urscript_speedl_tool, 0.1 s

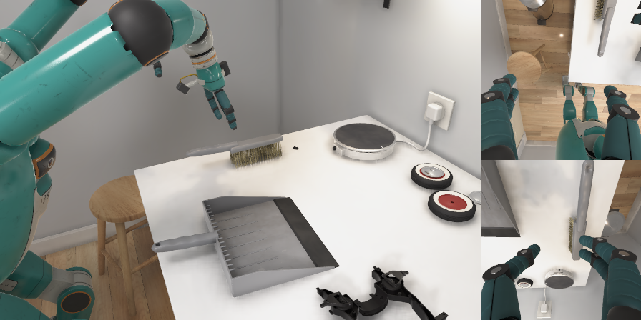R -58 394 876, 24 97 9, -36 0 93, 59, tips 0 -40 146, 12 35 147, -12 35 147. L -251 288 1011, 0 100 0, 36 0 -93, 126, tips 0 75 145, 12 -74 147, -12 -74 147. Camera 568, -3 51 86, 100 6 0

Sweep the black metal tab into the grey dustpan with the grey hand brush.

speedl(in_tool([-0.028, 0.131, 0.167, -0.02, -0.17, 0.03]), a=5) # right
rq_move(150) # right
set_thumb([0.000, 0.000, 0.010]) # right
set_index([0.000, 0.054, 0.010]) # right
set_middle([0.000, 0.054, 0.010]) # right
speedl(in_tool([0.000, 0.000, 0.000, 0.00, 0.00, 0.00]), a=5) # left
rq_move(0) # left
set_thumb([0.000, 0.000, 0.000]) # left
set_index([0.000, 0.000, 0.000]) # left
set_middle([0.000, 0.000, 0.000]) # left
